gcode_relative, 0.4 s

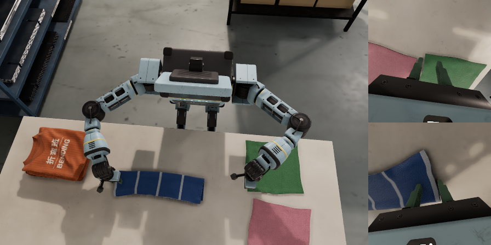R 548 -399 853, -1 12 -99, 0 -99 -12, 40. L 515 294 960, 0 -1 -100, -100 0 0, 34. Base. Camera 945 60 2418, -45 -7 -89, -10 99 -3

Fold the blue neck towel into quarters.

T1 G91 G1 X0.1 Y0.2 Z-4.8
T2 G91 G1 X-2.9 Y2.1 Z-0.1
